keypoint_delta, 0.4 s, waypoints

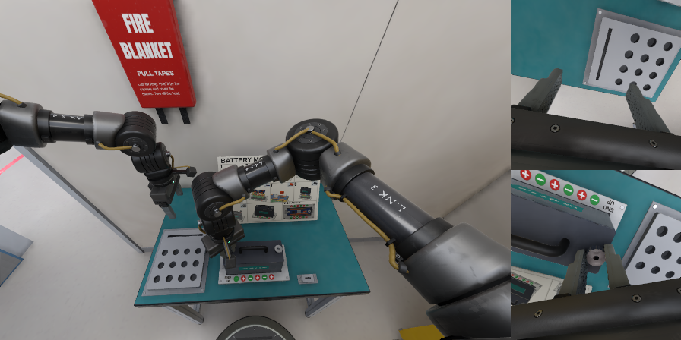R -89 595 229, 1 100 -1, -82 0 -57, 23. L -273 518 360, 0 100 0, 4 0 -100, 84. Base. Head -2 45. Camera 711, 0 70 71, 100 0 0

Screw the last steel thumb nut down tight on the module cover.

R500500502498500466502500535 L500498501500501501499500500 B500500500
